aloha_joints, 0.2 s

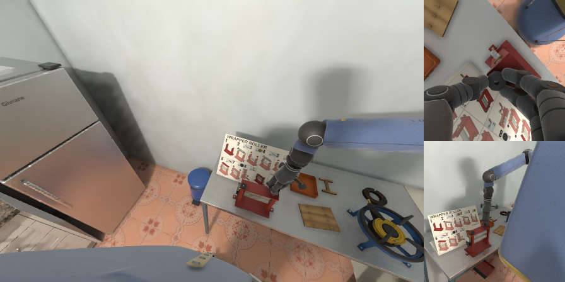R joints 100 36 -117 126 -68 -6 44, 577 -146 209, 0 0 -100, -69 73 1, 17, tips 0 -20 175, 15 20 177, -15 19 177. Torso joints 880. Camera 134 26 879, 66 28 -70, 38 -92 0
[1.746, 0.628, -2.042, 2.204, -1.188, -0.099, 0.767, 0.11, 0.000, -0.020, 0.175, 0.015, 0.020, 0.177, -0.015, 0.019, 0.177, 0.880]

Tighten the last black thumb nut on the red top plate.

[1.729, 0.633, -2.019, 2.208, -1.217, -0.103, 1.185, 0.01, 0.000, 0.010, 0.160, 0.015, -0.003, 0.167, -0.015, -0.002, 0.168, 0.879]
